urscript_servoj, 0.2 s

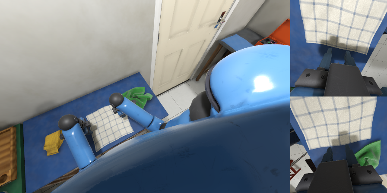R joints -31 2 110 0 -109 -57, 397 -24 869, 5 3 -100, 100 -3 5, 40. L joints 0 -6 118 0 -109 -91, 399 214 869, 5 -1 -100, -100 2 -5, 40. Torso joints 706. Base. Camera 86 -32 1613, 41 -23 -88, -50 -87 0
servoj([-0.5475, 0.0339, 1.9143, -0.0037, -1.8943, -0.9981]) # right
rq_move(146) # right
servoj([-0.0006, -0.1032, 2.0635, 0.0057, -1.9075, -1.5909]) # left
rq_move(146) # left
set_torso([0.706])
set_base([0.000, 0.000, 0.0000])

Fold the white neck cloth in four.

servoj([-0.5465, 0.0315, 1.9067, -0.0034, -1.8842, -0.9990]) # right
servoj([0.0013, -0.1031, 2.0565, 0.0057, -1.9006, -1.5928]) # left
set_base([0.000, 0.000, -0.0001])
